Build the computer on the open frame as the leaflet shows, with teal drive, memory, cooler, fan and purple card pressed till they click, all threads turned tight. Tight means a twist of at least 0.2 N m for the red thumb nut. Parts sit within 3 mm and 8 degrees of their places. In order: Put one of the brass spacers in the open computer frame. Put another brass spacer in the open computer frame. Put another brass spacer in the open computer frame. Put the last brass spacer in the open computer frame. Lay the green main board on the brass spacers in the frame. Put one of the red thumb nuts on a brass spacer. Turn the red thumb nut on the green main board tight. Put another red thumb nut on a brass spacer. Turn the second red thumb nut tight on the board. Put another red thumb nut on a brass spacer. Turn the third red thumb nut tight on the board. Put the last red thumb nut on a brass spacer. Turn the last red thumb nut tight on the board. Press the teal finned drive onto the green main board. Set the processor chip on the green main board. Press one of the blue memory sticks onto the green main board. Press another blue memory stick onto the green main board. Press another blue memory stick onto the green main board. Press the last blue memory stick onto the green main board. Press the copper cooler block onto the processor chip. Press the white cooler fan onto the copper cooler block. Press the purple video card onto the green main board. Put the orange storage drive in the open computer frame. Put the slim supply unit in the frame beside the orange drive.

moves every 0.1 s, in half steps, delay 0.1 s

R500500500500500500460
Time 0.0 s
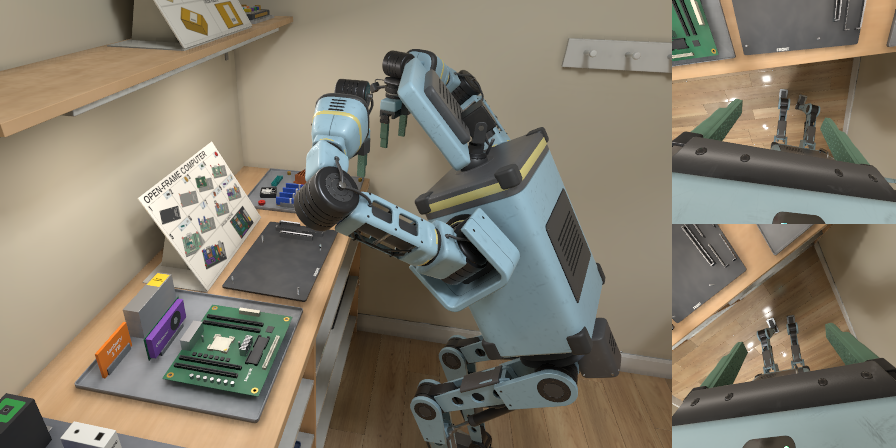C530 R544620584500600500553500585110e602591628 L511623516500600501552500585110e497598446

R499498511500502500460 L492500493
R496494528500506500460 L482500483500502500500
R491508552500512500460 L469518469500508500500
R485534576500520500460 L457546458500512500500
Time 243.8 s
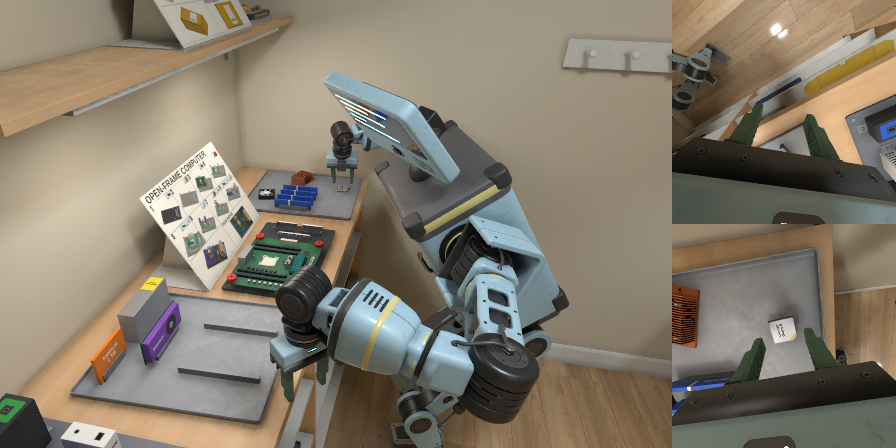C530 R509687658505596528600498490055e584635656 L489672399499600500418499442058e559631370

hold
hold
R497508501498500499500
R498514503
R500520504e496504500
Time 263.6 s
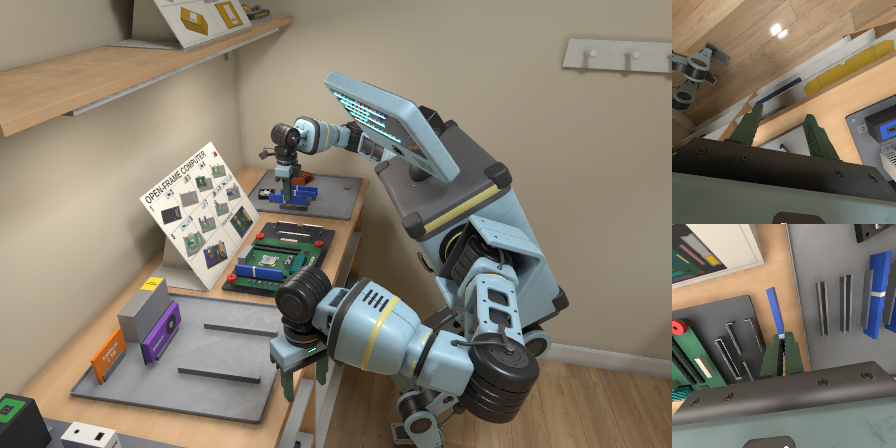C530 R462678597500600501519499598005e521639648 L489672399499600500418499442058e559630370

R488492371e417492435
R485492372500502500500e415492422
R485492372e421492416
R486492370e426490408
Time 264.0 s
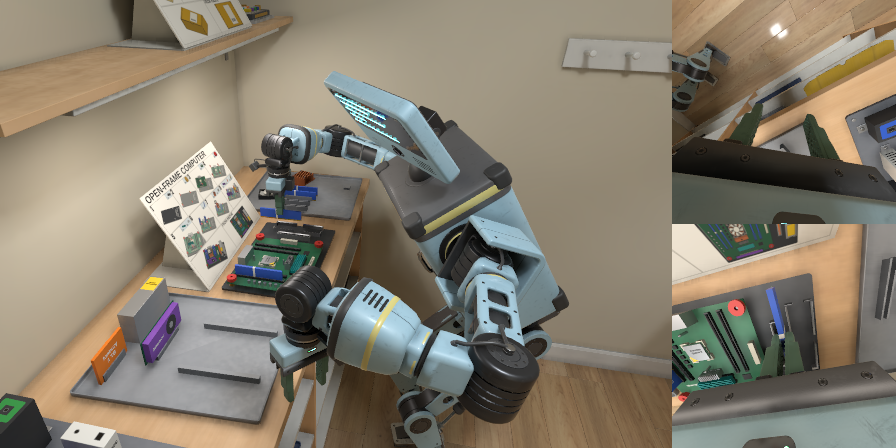C530 R459676569501600501520499598005e503638634 L489672399499600500418499442058e559630370

R486492370499502502500
R487496373
R485494372
R485494372
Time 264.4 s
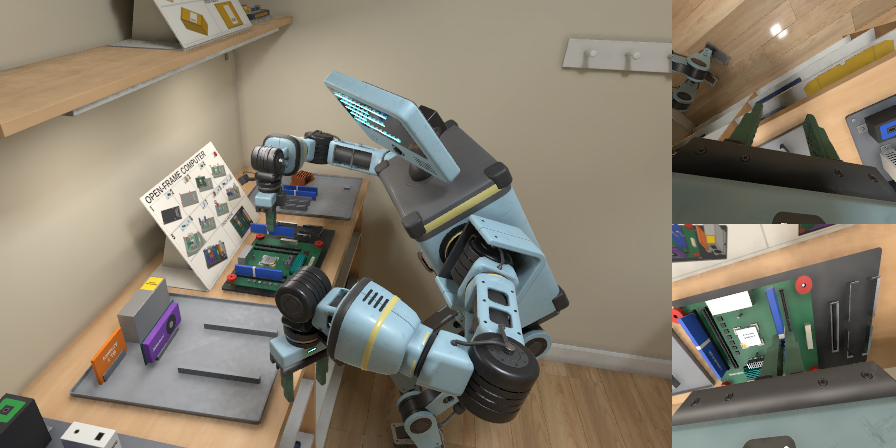C530 R455675538500600501521499598005e485636607 L489672399499600500418499442058e559630370

R487498373
R489516390497502501500
R491534414
R496544454
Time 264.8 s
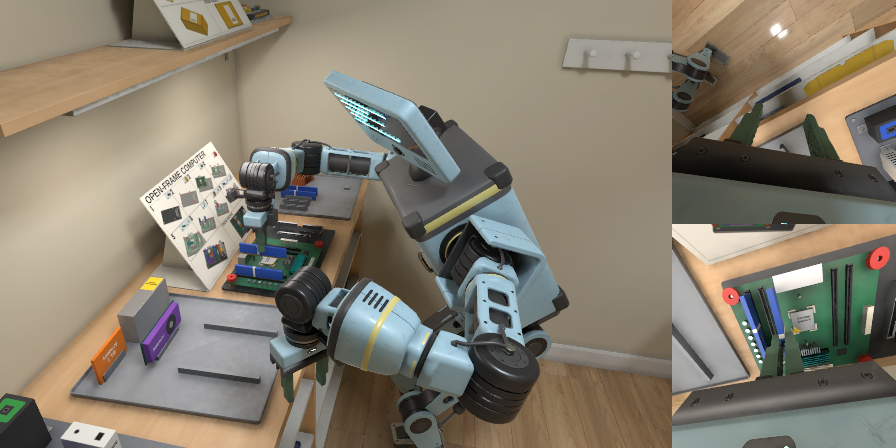C530 R453677516501600501521499598005e479635589 L489672399499600500418499442058e559630370

R499540486
R499522502
hold
hold
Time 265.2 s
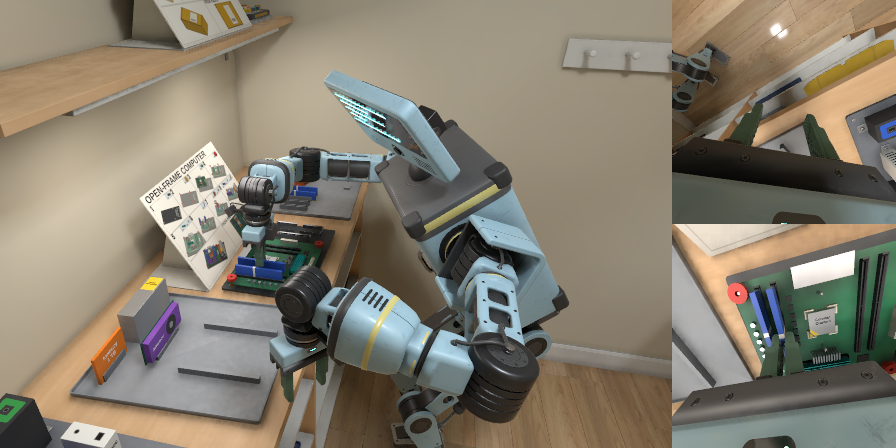C530 R453683512500600500521500598005e479639584 L489671399499600500418499442058e559630370

hold
R499504502
R499506502503500499500
R502506501
R500506500
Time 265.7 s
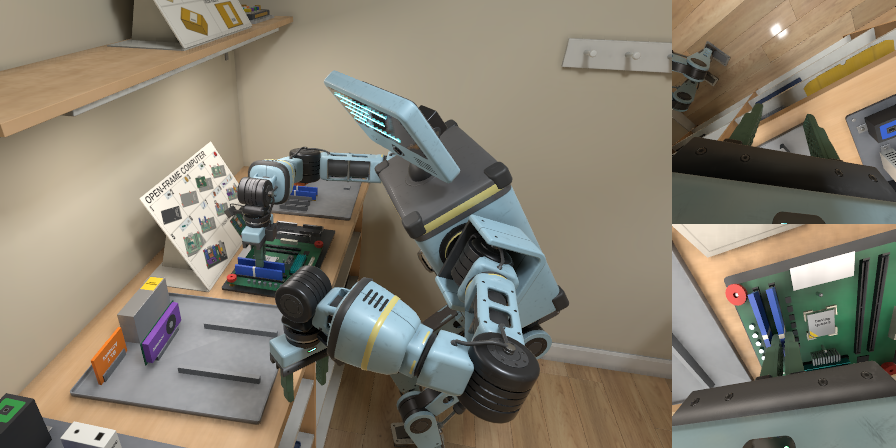C530 R453684512501600501521499598005e479639584 L489672399499600500418499442058e559630370

R500508500
R500508500
R500514500e500500504
R500520500
